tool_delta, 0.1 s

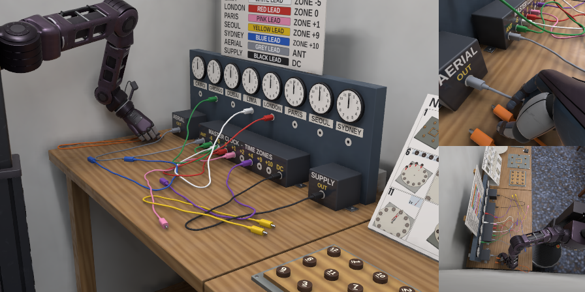R -204 478 1589, 36 76 54, 64 22 -74, 10, tips 12 23 105, 13 55 105, 5 36 62, -8 34 56, -18 33 50. Base. Camera 492, 0 31 95, 100 0 0

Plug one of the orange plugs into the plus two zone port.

R499500501500500500496t501506500i500497501r500501500l500500499
